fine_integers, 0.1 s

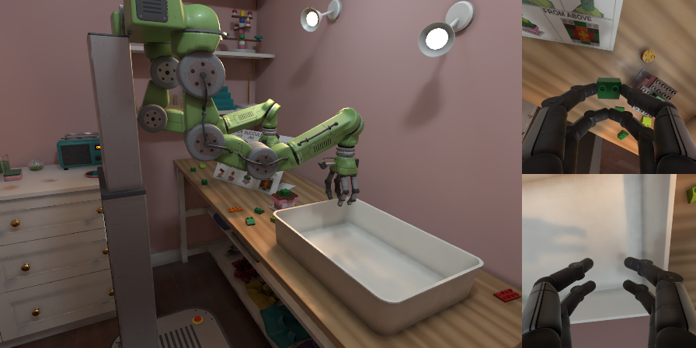R 528 -278 170, 0 0 -100, 14 99 0, 41, tips 18 -28 147, 18 29 147, -18 28 146, -18 -28 146. L 496 156 161, 0 2 -100, 52 -85 -1, 25, tips 18 20 146, 18 -21 146, -18 -5 141, -18 5 141. Base. Camera -176 -1011 562, 46 84 -31, 88 -47 3
52812,-27764,16990,-2149,-31312,-36,4118,1844,-2841,14662,1842,2877,14689,-1842,2822,14635,-1842,-2808,14636,49557,15554,16096,-30067,-8514,-151,2482,1832,1961,14614,1842,-2121,14642,-1843,-544,14104,-1842,459,14120,0,0,0

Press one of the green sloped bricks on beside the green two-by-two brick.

52779,-27741,16965,-2162,-31330,41,4139,1844,-2833,14662,1842,2898,14693,-1842,2773,14627,-1842,-2816,14630,48565,10776,15739,-30925,-5070,-118,1040,1832,-796,13322,1842,1864,12548,-1842,1614,12828,-1842,-1693,12837,-5,10,1
